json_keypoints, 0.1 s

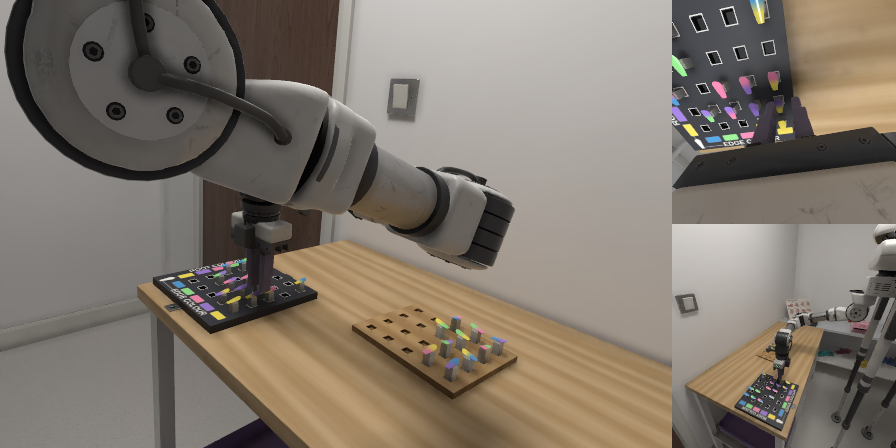R 536 338 62, 1 0 -100, 14 -99 0, 22. Base. Camera 163 -272 382, 64 72 -27, 76 -64 9
{"arm": {"points": [535.5, 337.9, 182.2, 533.5, 358.2, 62.1, 539.3, 317.0, 62.3]}, "base": [0.0, 0.0, 0.000]}

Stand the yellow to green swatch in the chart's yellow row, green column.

{"arm": {"points": [565.3, 302.6, 192.2, 559.0, 322.0, 72.1, 573.5, 282.9, 72.3]}, "base": [-0.1, -0.2, 0.000]}
